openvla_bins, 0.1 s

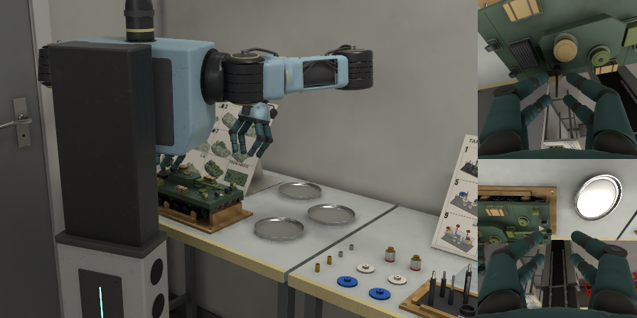R 24 -24 1625, -20 98 5, 77 19 -61, 36, tips 18 -26 131, 19 26 131, -19 27 131, -19 -27 131. L -208 12 1716, -26 96 13, 55 26 -79, 23, tips 19 19 131, 19 -20 131, -19 -17 130, -19 17 130. Base. Camera 1449, 0 -95 -30

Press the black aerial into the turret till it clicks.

128 128 128 128 128 128 82 128 128 128 128 128 128 128 128 128 128 128 128 128 128 128 128 128 128 55 128 128 128 128 128 128 128 128 128 128 129 129 128 128 128
